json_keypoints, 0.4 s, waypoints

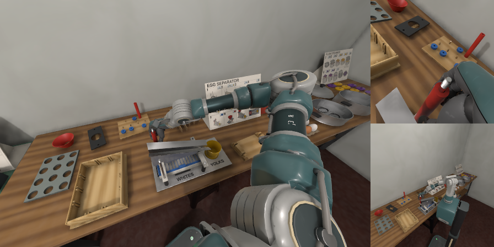R 485 -139 162, -6 30 -95, 97 23 1, 17, tips 15 24 124, 15 69 126, 7 43 73, -10 41 64, -22 40 57. Base. Head -35 45. Camera 119 -51 623, 58 -40 -71, -57 -82 0
{"arm": {"points": [492.8, -175.1, 276.4, 467.3, -143.4, 162.0, 503.5, -134.8, 162.4], "thumb": [15.2, 24.0, 124.4], "index": [15.2, 69.5, 125.6], "middle": [6.5, 43.1, 73.2], "ring": [-10.2, 41.2, 63.5], "little": [-21.9, 39.8, 57.2]}, "base": [0.0, 0.0, 0.000], "head": [-0.611, 0.786]}

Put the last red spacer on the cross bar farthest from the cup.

{"arm": {"points": [494.3, -181.0, 296.1, 468.7, -149.4, 181.7, 505.2, -140.7, 182.1], "thumb": [15.4, 23.8, 124.4], "index": [15.6, 69.5, 125.6], "middle": [6.6, 43.9, 74.0], "ring": [-10.1, 40.2, 65.6], "little": [-21.0, 39.7, 58.7]}, "base": [0.0, 0.1, 0.000]}
